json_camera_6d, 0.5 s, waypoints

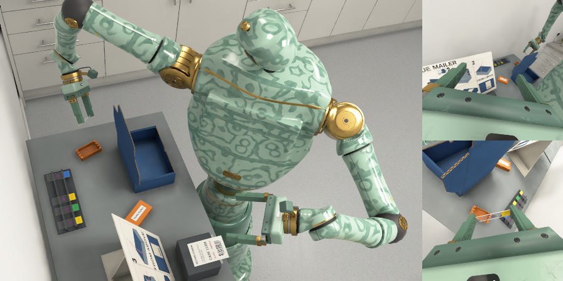R -424 -81 1572, 25 93 27, -13 31 -94, 74. L 62 188 1153, -96 -3 29, 22 -72 66, 110. Base. Camera 1435, 15 -59 -80
{"right": {"position": [-0.424, -0.081, 1.572], "rotation": [0.959, -0.200, -0.200, -0.133, 0.306, -0.943], "gripper": 0.074}, "left": {"position": [0.062, 0.188, 1.153], "rotation": [-0.187, -0.695, -0.694, 0.219, -0.719, 0.660], "gripper": 0.110}, "base": [0.000, 0.000, 0.000]}

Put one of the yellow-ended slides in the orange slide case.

{"right": {"position": [-0.433, -0.038, 1.613], "rotation": [0.691, -0.172, -0.702, -0.597, 0.411, -0.689], "gripper": 0.071}, "left": {"position": [0.062, 0.188, 1.154], "rotation": [-0.187, -0.695, -0.695, 0.220, -0.719, 0.660], "gripper": 0.110}, "base": [0.000, 0.000, 0.001]}
